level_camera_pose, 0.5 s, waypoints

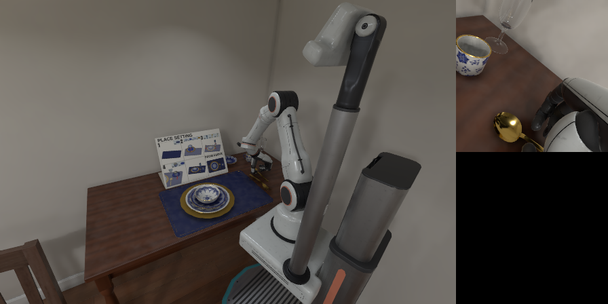R 243 763 1191, 0 100 0, 83 0 55, 12, tips 25 43 155, 25 91 157, 9 61 105, -14 57 94, -31 55 84. Base. Camera 770, 2 46 89, 100 -4 0
R561691548500600500583500555012t500500500i500500500m500500500r500500500l500500500 B500500500

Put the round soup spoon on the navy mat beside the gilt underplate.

R561691548500600500583500555003t500506500i501495500
